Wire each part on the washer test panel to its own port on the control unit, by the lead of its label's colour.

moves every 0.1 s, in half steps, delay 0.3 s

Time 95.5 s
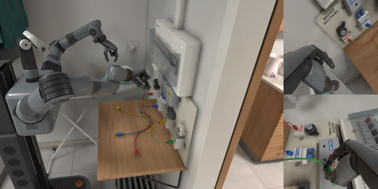C530 R516630495571570501529469591003t515533623i525560625m506545564r486543556e437584394 L456627581496600505402497482018t516477624i526429625m506457575r487460567e359616601

R498498501502498499500t507520493i498478490
Rt507513496i499485494m500500499
Rt506510497i499489496
hold
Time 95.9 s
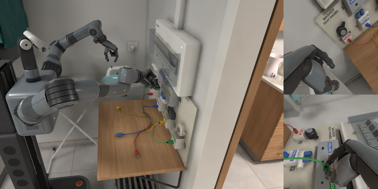C530 R523630496571570512515469594003t515533623i525560625m506545564r486543556e440587393 L456627581495600505402497482018t516477624i526429625m506457575r487460567e359616601

Rt503511497
hold
R499500498
hold
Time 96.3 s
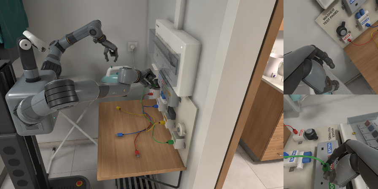C530 R523630496571569513514468594005t518531623i525560625m506545563r486543556e440588393 L456627581496600505402497482018t516477624i526429625m506457575r487460567e359616601

hold
hold
hold
hold
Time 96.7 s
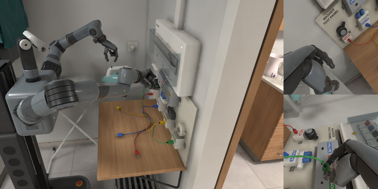C530 R523630496571569513514468594005t518531623i525560625m506545563r486543556e440588393 L456627581496600505402497482018t516477624i526429625m506457575r487460567e359616601

hold
hold
hold
hold
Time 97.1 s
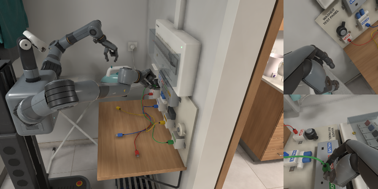C530 R523630496571569513514468594005t518531623i525560625m506545563r486543556e440588393 L456627581496600505402497482018t516477624i526429625m506457575r487460567e359616601

hold
Rt501511497m500500501
hold
R504502499498498501500
